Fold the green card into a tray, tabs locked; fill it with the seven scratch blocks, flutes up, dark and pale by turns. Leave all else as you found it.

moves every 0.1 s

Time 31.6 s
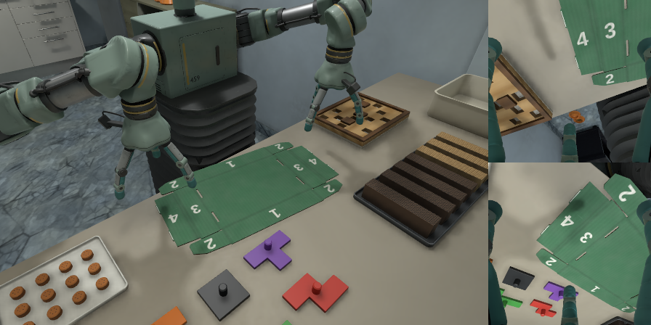C537 R455603376500600500573500568142t500418647i571541647m429541647e389567376 L557598432500600500427500432142t500582647i571459647m429459647e579542499

R500498501 L500499502
B497496498
B491486492
B482472483
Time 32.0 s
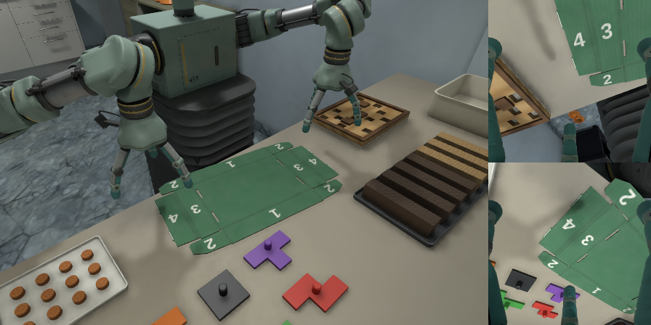C537 R451602375499600500574501568142t500418647i571541647m429541647e386566376 L554599430499600500426499432142t500582647i571459647m429459647e576542498

B474460475
R492500499 B469452471
B467451470
B470455473
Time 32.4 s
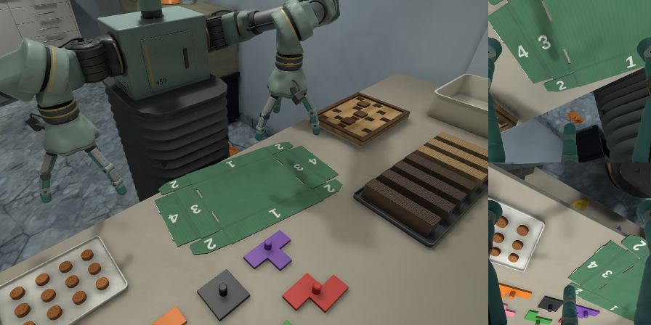C537 R416603372500600500579499561142t500418647i571541647m429541647e355566378 L523598418501600500421501439142t500582647i571459647m429459647e555542485

B476464478
B485476486
hold
hold
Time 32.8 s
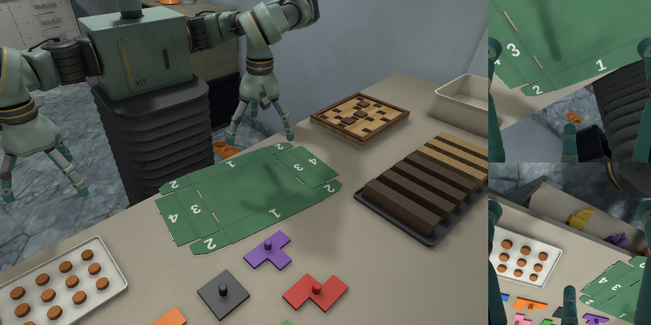C537 R402603372501600500581499559142t500418647i571541647m429541647e338566380 L511598415500600500419501441142t500582647i571459647m429459647e541543479

hold
hold
hold
hold
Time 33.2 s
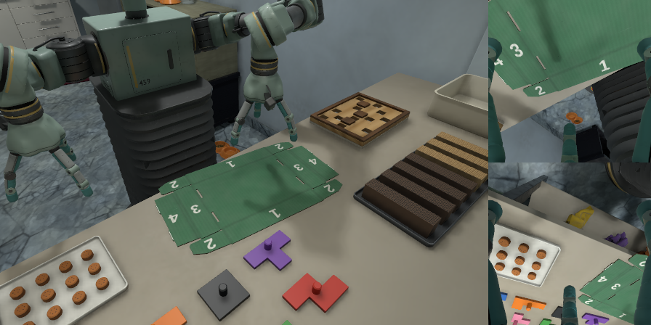C537 R404602372500600500581500559142t500418647i571541647m429541647e338566380 L512598415500600500419500441142t500582647i571459647m429459647e542542479

L498498501
hold
hold
hold
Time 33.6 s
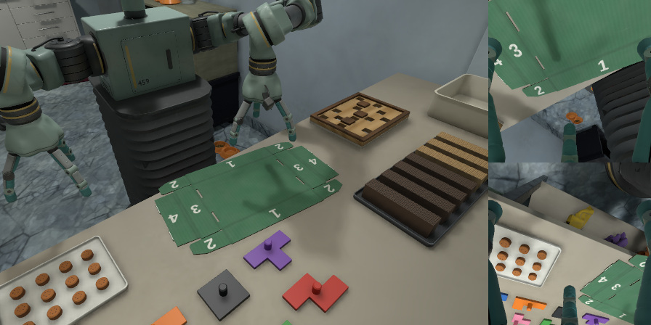C537 R404603372500600500581500559142t500418647i571541647m429541647e338566380 L512598415500600500419500441142t500582647i571459647m429459647e542542479

hold
hold
R523503511500491500500 L508501507501501501500t500494500i495503500m505503500
R546507520500482500500 L517503512502502502500t500488500i489506500m511506500
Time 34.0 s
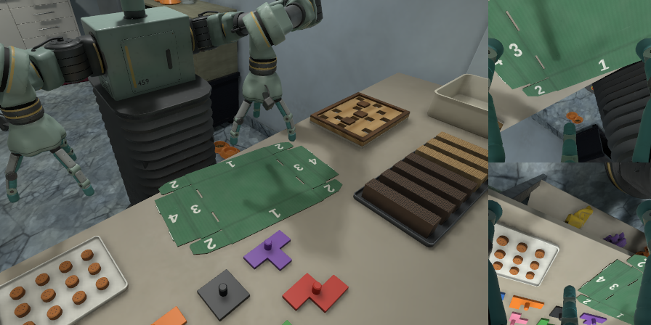C537 R407603373500600500578500563142t500418647i571541647m429541647e339567380 L513598416500600501419500442141t500579647i568461647m432461647e542543479

R566511528500474500500 L525505516503503503500t500488500i490506500m510506500
R569511529500473500500 L526505517503503504500t500491500i491505500m509505500
R568511529500473500500 L524505517504503504500t500494500i491506500m509506500
R566511529500474500500 L523504516504503503500t500495500i490506500m510506500
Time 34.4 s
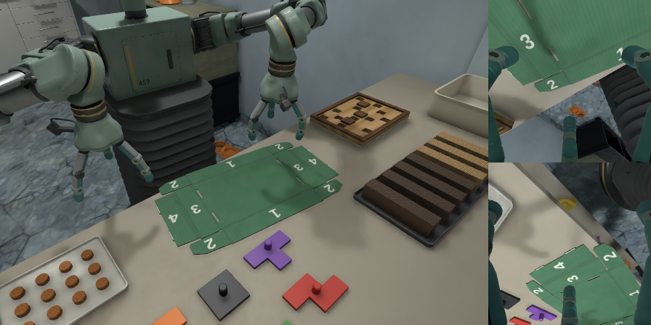C537 R432608383499600500553500585142t500418647i571541647m429541647e362568372 L522601421495600505417499445113t500566647i555468647m445468647e546544485

R566511528500474499500 L523504516503503503500t500495500i490505500m510505500
R566511528500474499500 L523504516503503503500t500493500i490505500m510505500
R566512528500473499500 L523505516503503503500t500493500i490506500m510506500
R566511529500473499500 L523505516504504503500t500492500i492505500m508505500
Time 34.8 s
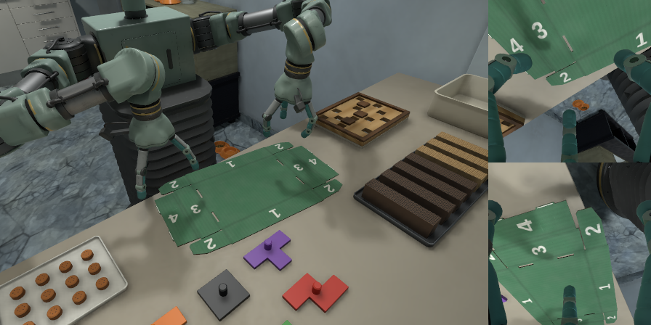C537 R455612392499600500523500597142t500418647i571541647m429541647e388569370 L530603426492599510415498448090t500558647i544475647m456475647e548545490

R566511528500474499500 L524504516503504503500t500492500i496503500m504503500
R566511528500474499500 L523504516503503503500t500491500i497502500m503502500
R566511528500474499500 L523504516503503503500t500491500
R565511528500473499500 L523505516503503504500t500495499i489506498m511506498
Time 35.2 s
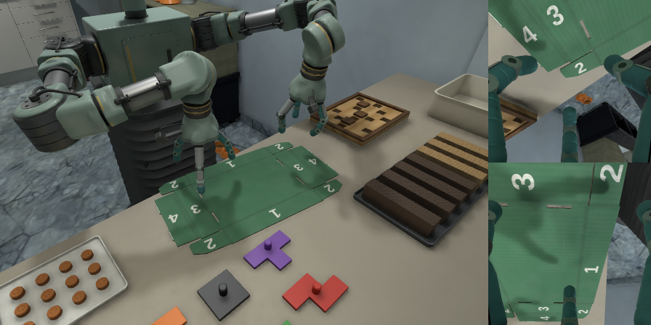C537 R479617402499600501491499600142t500418647i571541647m429541647e412569376 L539605432488598514413496451077t500548647i540477647m460477647e550546494

R565511528499474499500e563503531 L523505515503503504500t500498500i499500500m501500500
R565511527499474499500 L522505515503503504500t500499500i502499500m498499500
R565512528500474499500 L522505515503503503500
R561511526500475499500 L521504515503503503500
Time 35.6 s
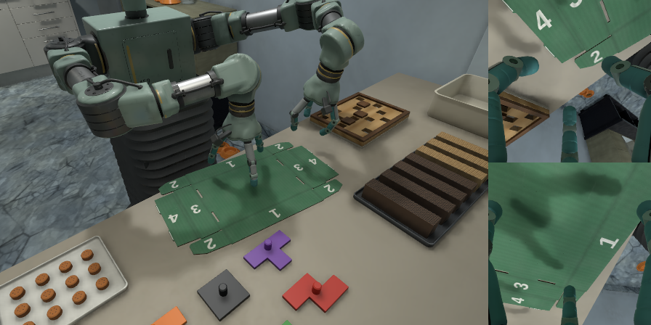C537 R500621410499600500463499593142t500418647i571541647m429541647e434569388 L546607436484597517411494454074t500546647i539478647m461478647e552546497

R542507518500482499500 L514502510
R520502509
L499498501
hold
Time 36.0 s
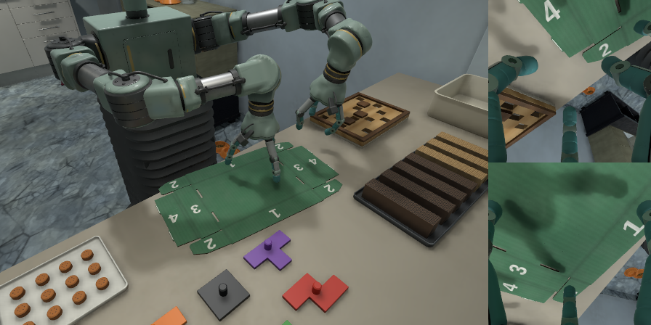C537 R511623414499600500449500586142t500418647i571541647m429541647e444568396 L550608439483597519411493456076t500546647i540477647m460477647e552547498

hold
hold
hold
hold
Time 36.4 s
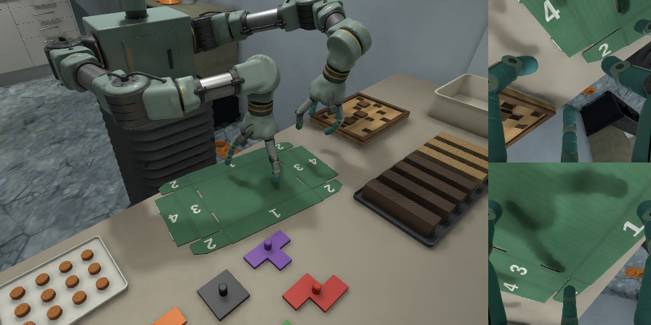C537 R511623414500600500449500586142t500418647i571541647m429541647e444568395 L550608439483597519411493456076t500546647i540477647m460477647e552547498

R498497500 L498498501
hold
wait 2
R498499501
hold
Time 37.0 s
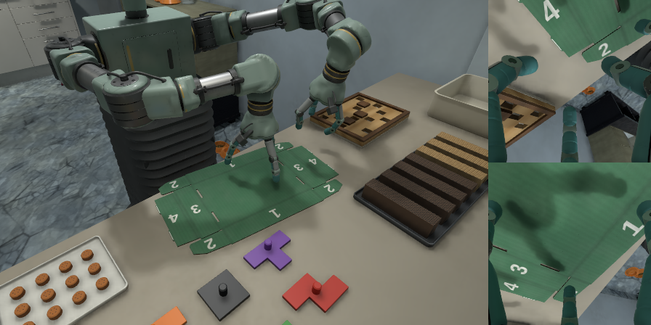C537 R511622414500600500449500586142t500418647i571541647m429541647e443568395 L550607439483597519411493456076t500546647i540477647m460477647e552546498

R498506501
R499519501
R499527501
R499527501
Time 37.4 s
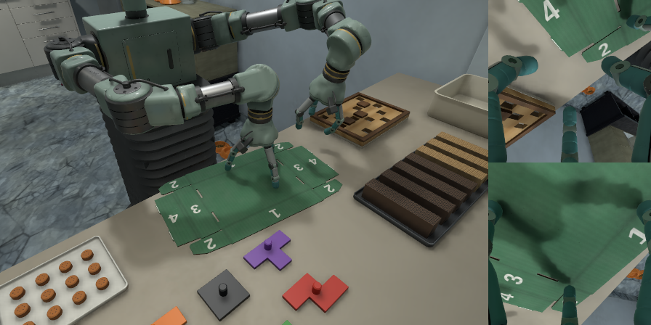C537 R511628415500600500449500586142t500418647i571541647m429541647e444572395 L550607439483597519411493456076t500546647i540477647m460477647e552546498

R495517508500498499500
R490508521500496499500
R484506534500494500500 L491500493501503502500
R482506541500493501500 L479504478501507506500
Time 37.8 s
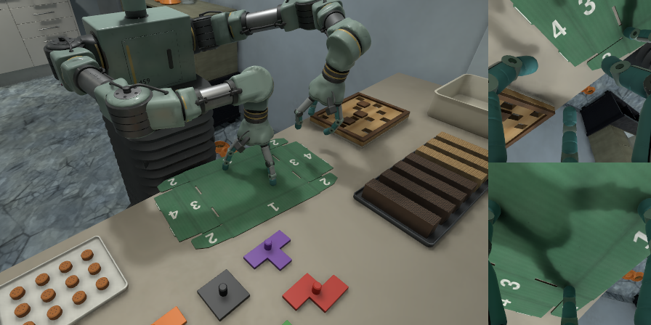C537 R509631420500600500446500584142t500417646i572540646m429541647e443574395 L550607439483597520410493456076t500546647i540477647m460477647e552547497

R482506542500493500500 L467507464502510509500
R481506542500492500500t500502501i498501501e504512505 L460509457501511511500
R481506542500492500500i498502501e506512507 L459510456501511511500
R481506544500492500500m500501500e508511509 L460513458500511512500
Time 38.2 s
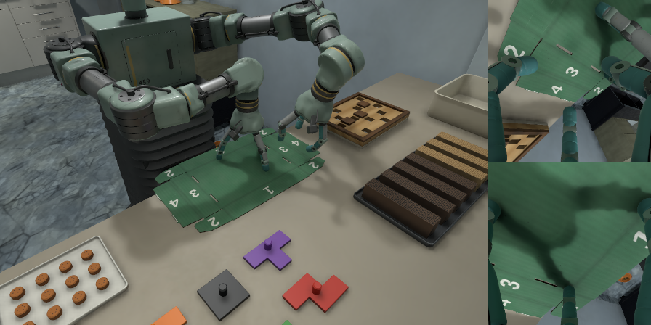C537 R503631435500600500438500578142t500417646i572540647m429540647e445576396 L536611423473593525407481469076t500546647i540477647m460477647e545550481

R484506537500494500500t500503501i497502501e507509508 L467523465500510510500
R489506523i497503500e504508505 L476537476500507507500
Ri496503500e501508502 L487538488
R497505504t500504501m500502500 L494525496
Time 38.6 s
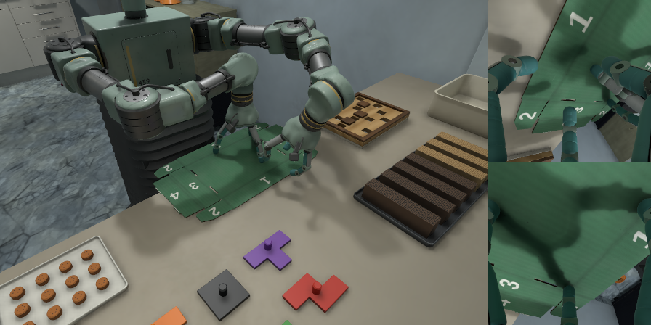C537 R500631442501600500435501576142t500416646i572540646m429540647e446577398 L528621415467590528407473476076t500546647i540477647m460477647e539559469

L498508499499500500500
Rt500505502i496503501
hold
hold
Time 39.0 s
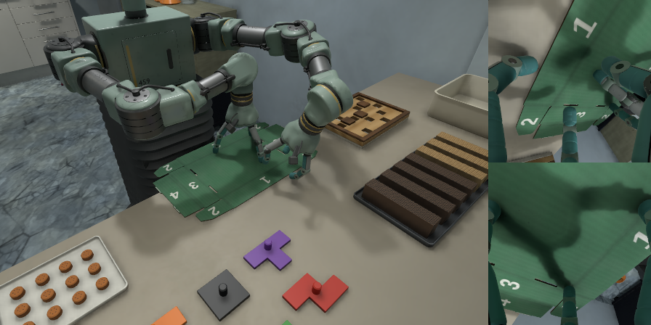C537 R500631443501600500435501576142t500417646i572541646m429541647e446577398 L527624415467590527407473477076t500546647i540477647m460477647e539560468

R497505503496500497500t500505502 L497500501
R497506504492500493500i496502501 L496501501
R496506505488500490500i495502501 L495501501
R496506504488500490500m500502500 L496499502
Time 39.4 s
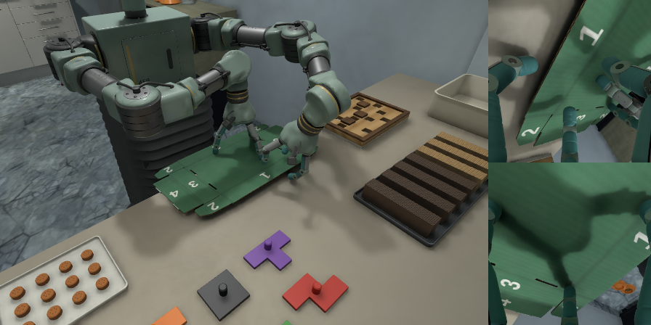C537 R500631443509599490435514575142t500418646i572541646m429541647e447576399 L526624415467590527407473477076t500546647i540477647m460477647e539561469

R497506503492499493500t500505502i495502502 L490499510
L484498518
R499506501503500503500 L483495519
R500506500507500507500m501501499 L488490514
